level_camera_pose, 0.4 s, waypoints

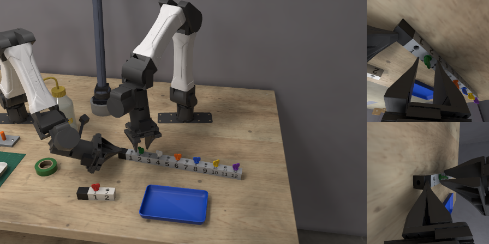R -191 678 832, 87 45 20, 44 -89 8, 0. L -121 665 828, 11 96 -24, 91 0 42, 32. Camera 710, 1 57 82, 100 -1 0
R452670458587545520544411508000 L470666457511596476591500542032

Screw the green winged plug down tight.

R452669458587545519544411509000 L469666457520597483560501580032
